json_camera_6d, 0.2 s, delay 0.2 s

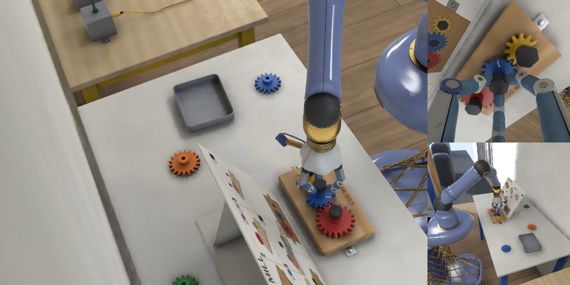R 237 93 1468, 10 63 77, 84 -47 27, 23, tips 0 -19 146, 17 10 146, -17 10 146. Base. Camera 1300, -11 -62 -78
{"arm": {"position": [0.237, 0.093, 1.468], "rotation": [-0.526, -0.622, 0.579, 0.844, -0.466, 0.266], "gripper": 0.023, "thumb": [0.000, -0.019, 0.146], "index": [0.017, 0.010, 0.146], "middle": [-0.017, 0.010, 0.146]}, "base": [0.000, 0.000, 0.000]}

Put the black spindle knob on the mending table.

{"arm": {"position": [0.236, 0.092, 1.467], "rotation": [-0.758, -0.454, 0.468, 0.644, -0.634, 0.428], "gripper": 0.008, "thumb": [0.000, -0.005, 0.139], "index": [-0.001, -0.001, 0.136], "middle": [0.003, -0.001, 0.134]}, "base": [0.000, 0.000, 0.000]}
